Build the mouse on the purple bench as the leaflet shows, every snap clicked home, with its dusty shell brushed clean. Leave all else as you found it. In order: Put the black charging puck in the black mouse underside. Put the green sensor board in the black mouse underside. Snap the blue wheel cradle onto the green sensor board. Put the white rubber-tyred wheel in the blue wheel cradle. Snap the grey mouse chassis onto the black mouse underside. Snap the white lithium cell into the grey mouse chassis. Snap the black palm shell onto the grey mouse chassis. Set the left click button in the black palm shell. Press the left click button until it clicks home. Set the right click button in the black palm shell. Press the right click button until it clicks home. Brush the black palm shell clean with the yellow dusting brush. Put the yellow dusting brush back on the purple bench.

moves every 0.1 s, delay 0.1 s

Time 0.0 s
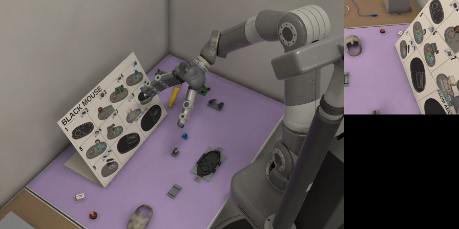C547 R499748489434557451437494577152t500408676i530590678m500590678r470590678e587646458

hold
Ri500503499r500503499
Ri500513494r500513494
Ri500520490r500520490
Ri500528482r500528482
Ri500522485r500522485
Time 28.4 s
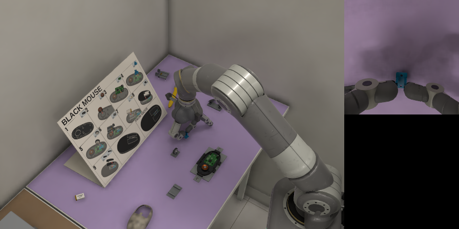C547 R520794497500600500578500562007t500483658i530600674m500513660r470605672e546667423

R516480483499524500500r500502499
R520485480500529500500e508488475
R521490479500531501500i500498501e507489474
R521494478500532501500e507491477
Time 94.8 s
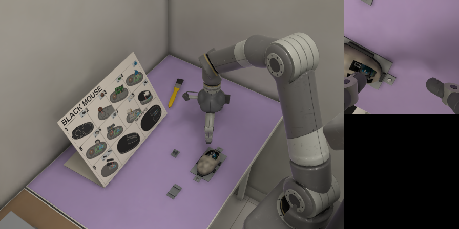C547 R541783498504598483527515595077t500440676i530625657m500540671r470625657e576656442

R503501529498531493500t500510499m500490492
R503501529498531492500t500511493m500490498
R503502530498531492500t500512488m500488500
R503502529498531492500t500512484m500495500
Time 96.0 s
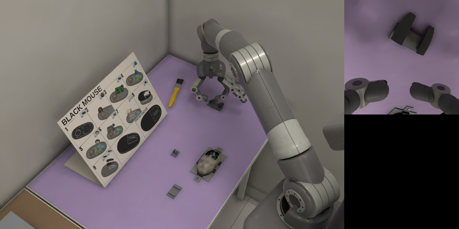C547 R546787538508593464596483477023t500475658i530625657m500521660r470625657e559690471

R502511520499520492500t500502498i500498501m500494497r500498502
R503512515500515494500t500502500i500499500m500499500r500500499
R502512510500510496500t500503498i500499501m500494497r500498502
R501511505500506498500t500501501i500502499m500503502r500501499
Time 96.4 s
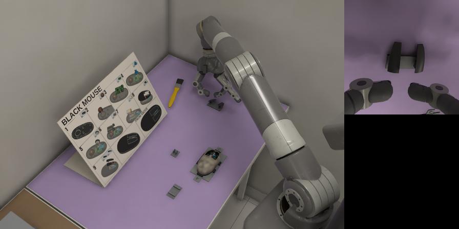C547 R546792544508592461586474456017t500477657i530623658m500518659r470623658e559702478

R500508502m500503501
R500503500
Rr500502498
hold
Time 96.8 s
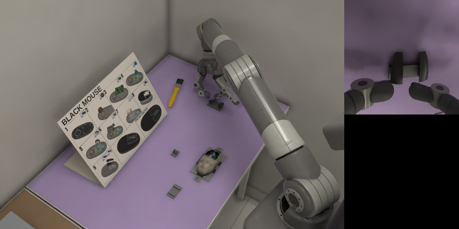C547 R546795545508592461584473453019t500478658i530624658m500520660r470622659e559704479

R500500500
hold
R500502500
R500506500
R500508500
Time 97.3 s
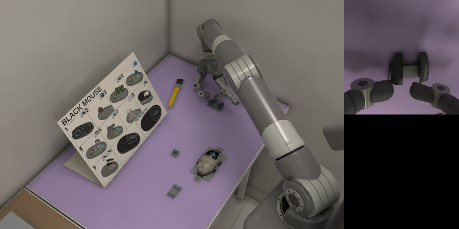C547 R546796545508592461584473453019t500478658i530623658m500520660r470622659e559704479

R500508500
R501507500
R500505500
R500503500
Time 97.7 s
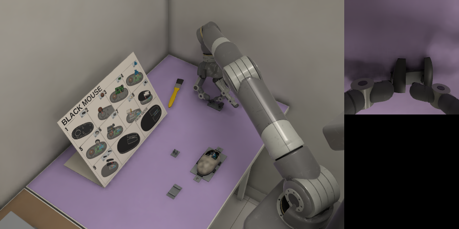C547 R546799545508592461584473453019t500478658i530623658m500520660r470622659e559706479

R500502500
R500502500
hold
hold
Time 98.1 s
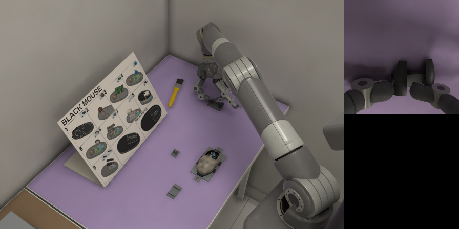C547 R546800545508592461584473453019t500478658i530623658m500520660r470622659e559706480

hold
Rt500506500m500495500r500502498
hold
Rm500495500
Rt500499500m500495500
Rm500495500
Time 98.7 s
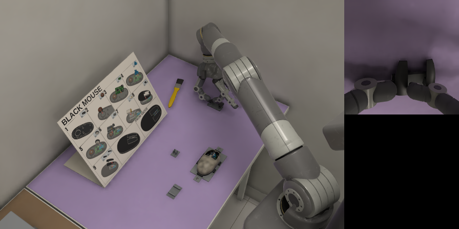C547 R546800545508592461584473453010t500482659i530623658m500515660r470622660e559706480

Rt500500499m500499499
Rt500503498i500499501m500497498r500501499
Ri500494505r500496503
Rt500504498i500492507m500496498r500494505
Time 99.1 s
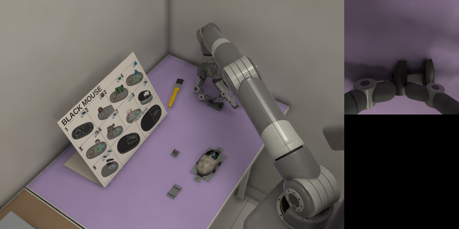C547 R546800545508592461584473453010t500481658i530623659m500514660r470621661e559706480

Ri500491507r500494505
Ri500493505m500496498r500496503
Rt500502500i500494504
Ri500494504
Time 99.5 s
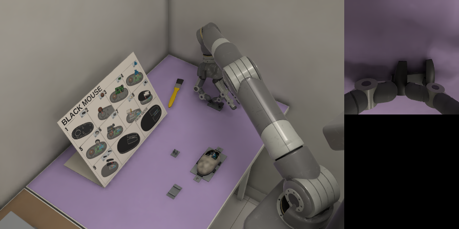C547 R546800545508592461584473453008t500482657i530613667m500514660r470613667e559706480

R500496499i500494504r500499501
R500488499
R499480491
R498475479i500497501
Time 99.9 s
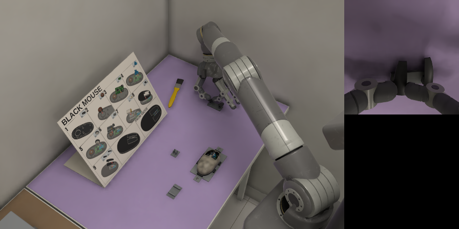C547 R546796545508592461584473453008t500482658i530607671m500514660r470611668e559702478

R496476466
R495480456500500500500i500498501
R495485450i500496502
R495490447500500500500e498458463
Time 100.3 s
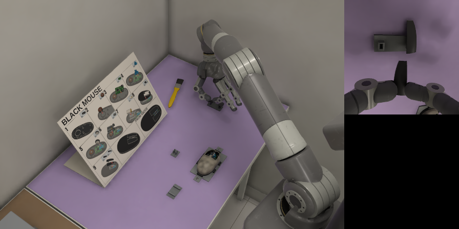C547 R545787528507592462584474453008t500482658i530604672m500514660r470610669e555683463

R494494447500500500500
R494496447500500500500
R494498447
R494499447500500500500
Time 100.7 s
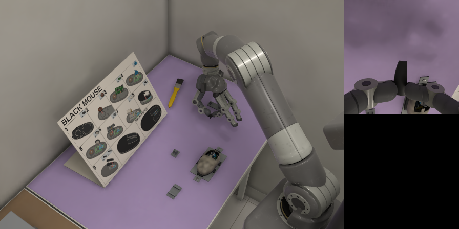C547 R543785505506593463584475453008t500482658i530601674m500514660r470610669e556667447

R495502448
R495505451
R495507457500500500500
R496508465
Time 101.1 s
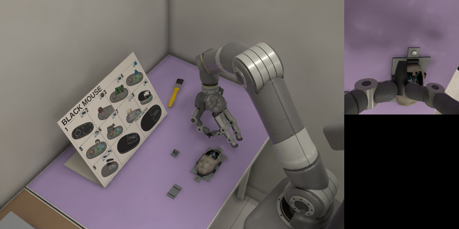C547 R540786483506593463584476452008t500482658i530600674m500514660r470610669e559659434

R498510474
R498512484
R499510492
R500507497
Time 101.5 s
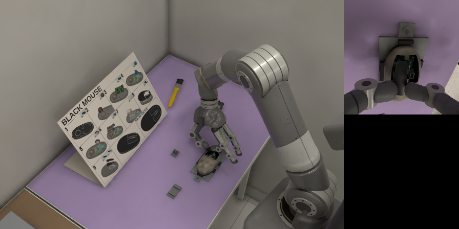C547 R540791473506593463584476452008t500482658i530600674m500514660r470610669e558658431

hold
R500501501
hold
R500500500
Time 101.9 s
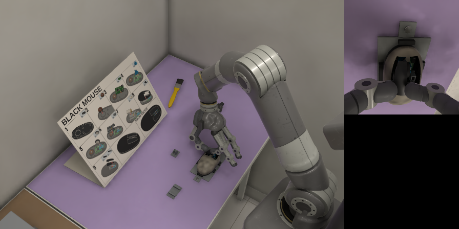C547 R540792472506593463584476452008t500482658i530600674m500514660r470610669e558658431

hold
R500500500501500499500
R499501500502500498500
R499502500502501497500
R500502500
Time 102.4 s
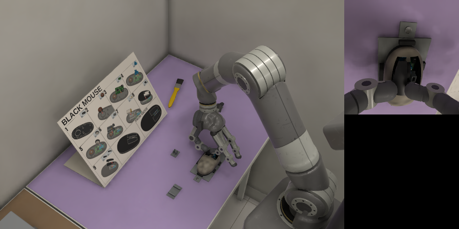C547 R539793472508593465583474451008t500482658i530600674m500514660r470610669e557659430

R500503500
R500503499
R500504499
R500504500
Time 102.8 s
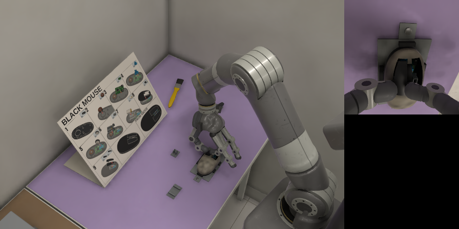C547 R539794472509593465583474451008t500482658i530600674m500514660r470610669e556659431

hold
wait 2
Rt500501500m500499499r500501500
Rt500499500m500501500
Rt500497500m500502500
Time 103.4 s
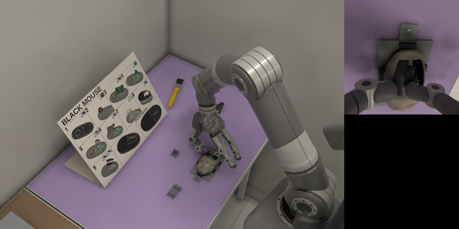C547 R539795472509593465583474451009t500482658i530600674m500514660r470610669e556659431

Rt500496500m500504500r500500501
Rt500496500r500498502
Rt500496500r500499501
hold
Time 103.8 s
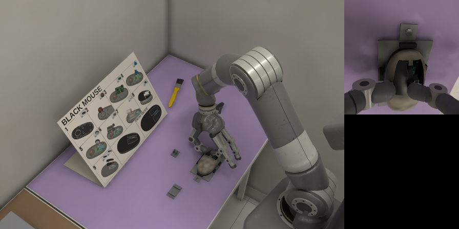C547 R539795472509593465583474451015t500479657i530600674m500518660r470609670e556659431

Rr500501499
Rt500500501i500509495m500501500r500506496
hold
Ri500509495r500507495
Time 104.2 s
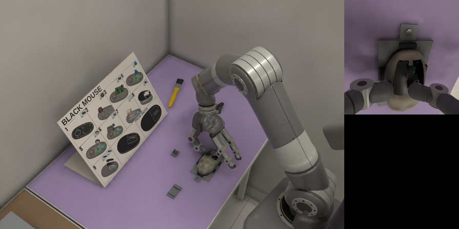C547 R539795472509593465583474451018t500478658i530607670m500519660r470611668e556659431

Ri500508495r500507495
R500499500r500506495
R501495499t500501500r500504497
R502491498i500504497r500505496
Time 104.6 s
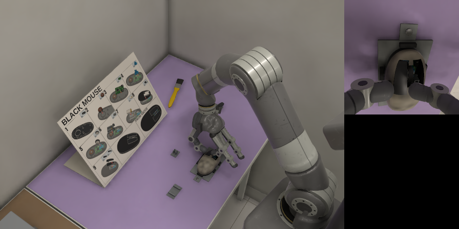C547 R539794472509593465583474451017t500478658i530614666m500519660r470616665e556659430

R506492495i500507494
R510496492i500508493r500505495
R509499493i500507494r500505495
R505502497i500505496
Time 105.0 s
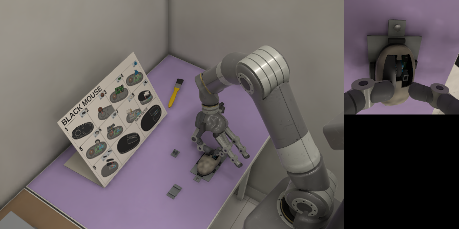C547 R543792469508593465583474451017t500479658i530622659m500519660r470619662e559656428

R502506499r500505496
R500510499
R500511499t500499501
R501513499t500497503r500504496
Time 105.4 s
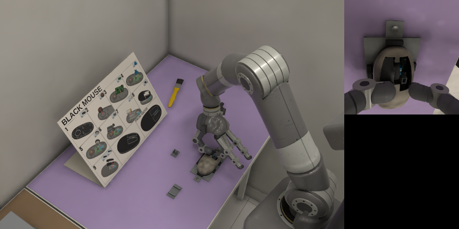C547 R542794469508594466583475451014t500482654i530624657m500519660r470622660e558657429

R502513499
R504512499t500493507
R504510498t500492508r500504496
R504508498t500490510r500503497
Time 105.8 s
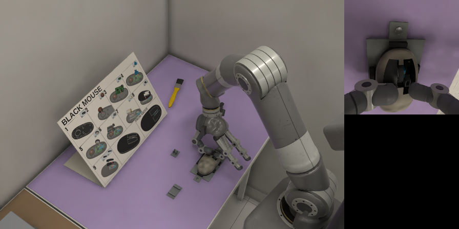C547 R542795470507594466584476451012t500484651i530624657m500519660r470621660e558658429

R504502498t500489511
R504495498t500488512
R502493498t500488511r500503497
R500492499t500490508
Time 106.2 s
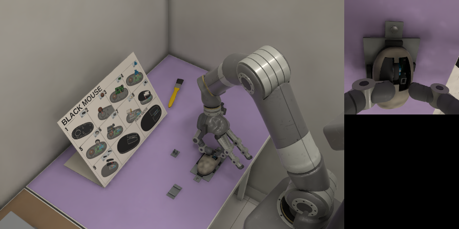C547 R543792469508594466583475451018t500477660i530624657m500519660r470620661e560656428

hold
R500499500t500496502r500503497
R500500500t500499500
Rt500501498r500503497
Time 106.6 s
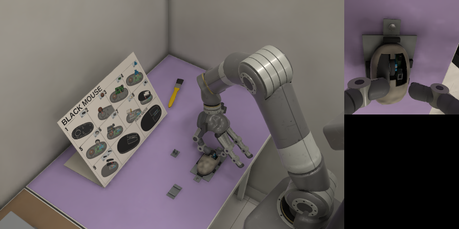C547 R543791469508593465583474451024t500472664i530624657m500519660r470618663e560656427

R500500501499499500500m500501500r500503497
R501495504499495502500t500504496r500503497
R502490508500491505500t500505496r500504496
R503489513500485509500
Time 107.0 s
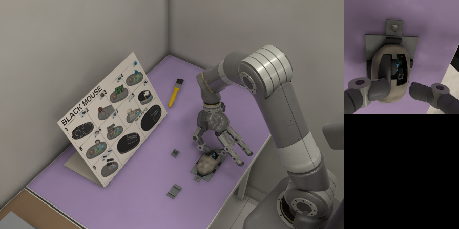C547 R543789471508594465588477457021t500475660i530624657m500520660r470615665e562655428

R504491519500478512500r500506495
R504493524501473514500t500501499
R505494526501470516500
R505495526502470516500r500505496
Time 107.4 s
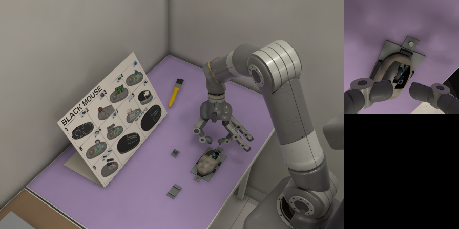C547 R545785481501595468600497495019t500477658i530624657m500520660r470618663e567654433

R505497526503470516500r500505496
R505497526503469516500r500505496
R506498526504469515500r500505496
R505499527505469515500
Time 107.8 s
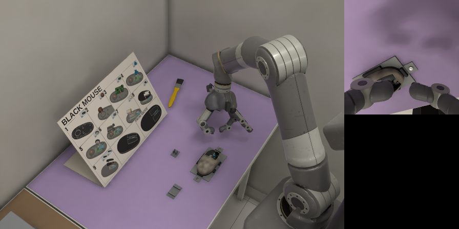C547 R547784494492595471585521547019t500478658i530624657m500520660r470623658e572655439

R505499526505469515500
R506500526506470515500r500502498
R506500526507470514500
R505500526508470514500
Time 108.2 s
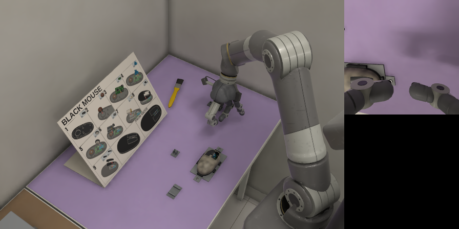C547 R549784506484595474548531582019t500478658i530624657m500520660r470623659e578658447

R505501526508470514500
R506502526509469514500
R506502526510469513500
R505503526510470513500
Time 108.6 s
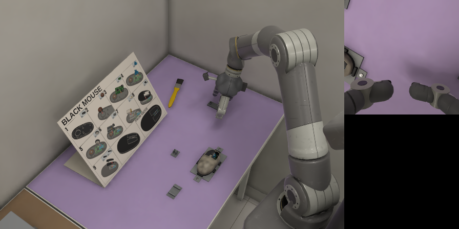C547 R551784518476594477498523597019t500478658i530624657m500520660r470623659e584661454

R505504526510470513500
R506505526511470513500
R505505526512471512500
R505506525513472511500
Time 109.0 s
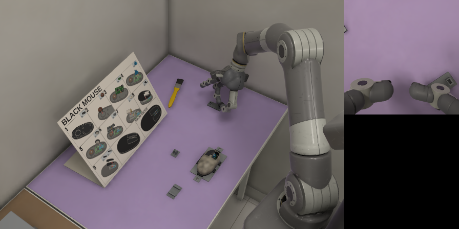C547 R553787529468593480452503587019t500478658i530624657m500520660r470623659e591666463

R505508524512474511500
R504509521511477510500
R503510517509481507500
R502512511507487505500
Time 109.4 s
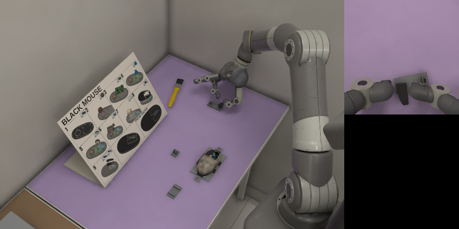C547 R555791538463591482427483566019t500478658i530624657m500520660r470623659e598673470

R502513507505492503500
R501509503
R500505501501499501500
hold
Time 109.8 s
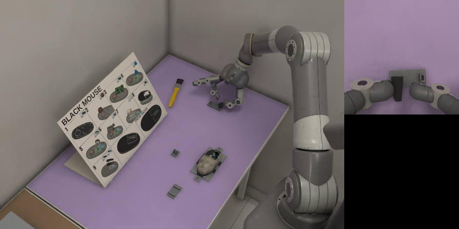C547 R555794539462591482424479561019t500478658i530624657m500520660r470623659e600675473

hold
hold
R500504499500500499500
R500508500500500498500
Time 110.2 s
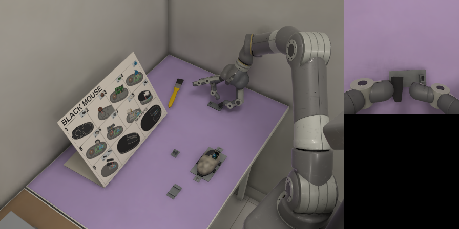C547 R555795539462591483423479561019t500478658i530624657m500520660r470623659e600676473

R500509500
R500507500
R500506500
R500505500
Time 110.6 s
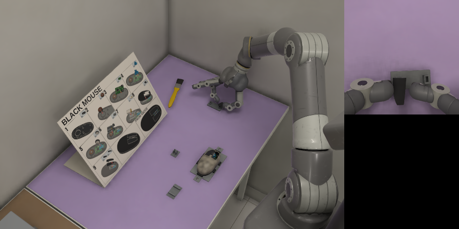C547 R555799539463591483423480561019t500478658i530624657m500520660r470623659e599677474

R500503500
R500502500
hold
hold
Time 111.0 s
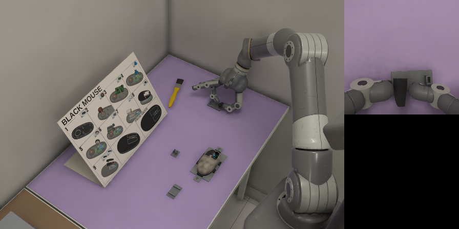C547 R555800539463591483423480561019t500478658i530624657m500520660r470623659e599678474

hold
Rt500504500m500496500r500502498
Rt500505500m500495500
hold
Rt500504500m500495500
Rt500499499m500495500
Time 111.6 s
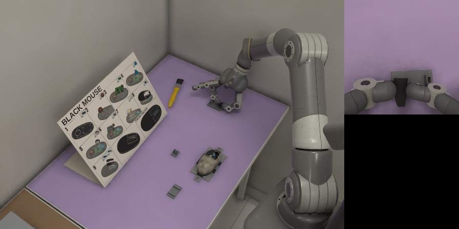C547 R555800539463591483423480561010t500481659i530624657m500515660r470622659e599678474

Rt500499499m500499500
Rt500501498i500498501m500498498r500501499
Rt500503498i500493506m500497497r500497502
R500500499t500503499i500493506r500494505
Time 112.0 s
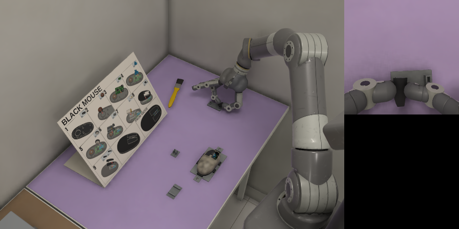C547 R555800539463591483423480561009t500481657i530622659m500513659r470620661e599678474

Rt500503499i500492506m500496499r500494505
Ri500492506r500496503
Ri500492506
Ri500492505m500496498r500498501
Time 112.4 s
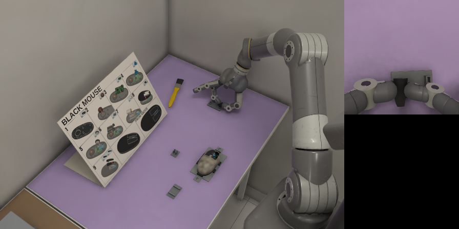C547 R555800539463591483423480561008t500482657i530612667m500513660r470612667e599678474

R500499500i500492505r500498501
R500492499r500497502
R500483497i500494503r500495503
R498475487
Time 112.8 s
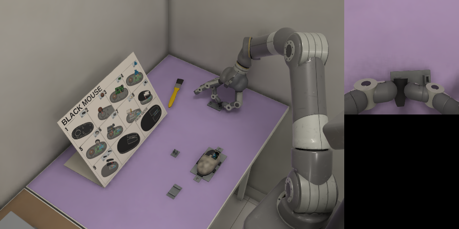C547 R555796539463591483423480561008t500482657i530604672m500513660r470609669e599675473

R496471475
R494473463500500501500i500498501r500496502
R492479453500500501500
R492486449r500496502
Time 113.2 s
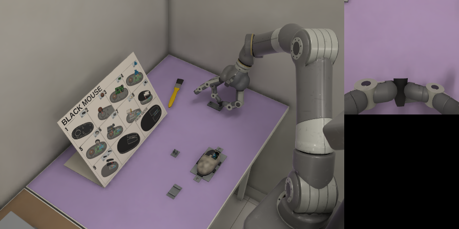C547 R553785523462591484424479561008t500482657i530601673m500513660r470604672e600662459

R491490447500500501500r500496502
R491493447
R492496447500500500500
R491499447500500500500
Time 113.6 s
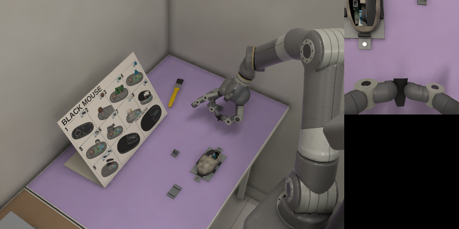C547 R549782500461591485424478561008t500482657i530600673m500513660r470601673e599652442

R491501447500500501500
R492504449
R492507453
R493511461499500501500
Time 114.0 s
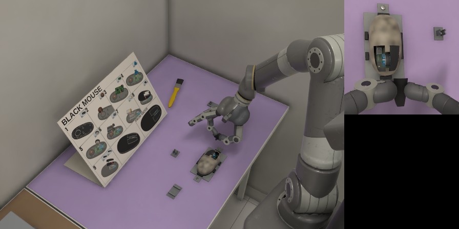C547 R545783477460591486425477561008t500482657i530600673m500513660r470601674e598646428

R495514470
R498517483
R500517495500500500500
R500512500
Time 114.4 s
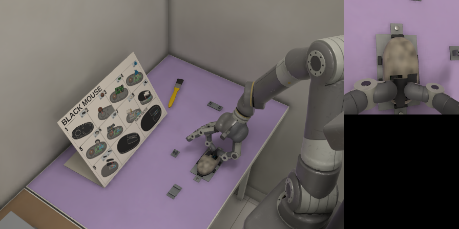C547 R544790469460590485425476562008t500482657i530600673m500513660r470601674e598646429

R500506500
hold
hold
hold
R500501500502499499500
